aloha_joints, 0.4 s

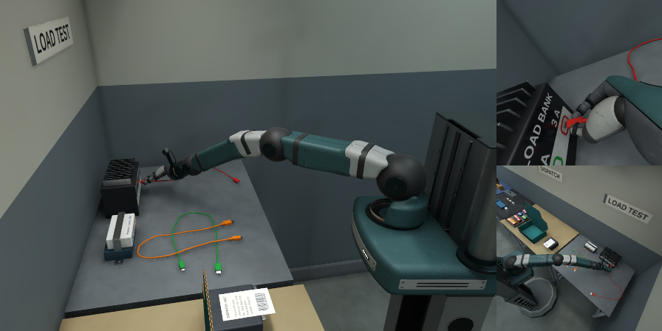R joints 33 82 39 -1 86, 813 -446 56, 89 14 -43, 3 -97 -25, 0, tips 9 38 123, 16 58 126, 6 45 63. Torso joints 664. Base. Camera 425 793 705, 0 -90 -43, -100 0 0
[0.573, 1.429, 0.673, -0.016, 1.499, 0.00, 0.009, 0.038, 0.123, 0.016, 0.058, 0.126, 0.006, 0.045, 0.063, 0.664, 0.000, 0.000, 0.000]

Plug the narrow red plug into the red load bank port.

[0.566, 1.434, 0.659, -0.007, 1.500, 0.00, 0.018, 0.065, 0.112, 0.021, 0.029, 0.112, 0.006, 0.045, 0.063, 0.663, 0.000, 0.000, 0.000]
